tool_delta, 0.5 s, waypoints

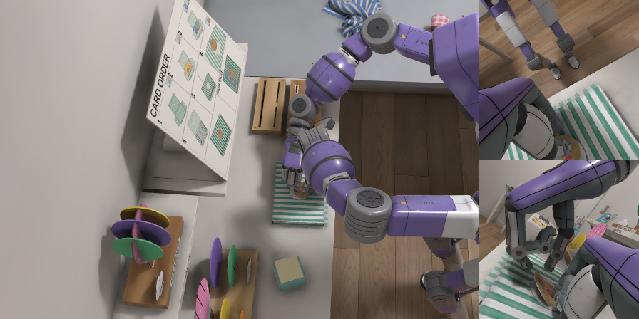R 19 1564 892, -12 89 -44, -23 -46 -86, 0, tips 21 44 80, 17 48 125, 6 44 74, -10 40 66. L 61 1548 868, -50 87 1, -87 -50 2, 6, tips 15 -32 124, 15 -62 125, 7 -43 74, -10 -40 66. Base. Camera 1596, -7 84 53, 100 9 0

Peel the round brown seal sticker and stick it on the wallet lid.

R500496506501500500500t500500500i501495498m500500500r500500500 L500500501500500500501i499500500m500500500r500499499
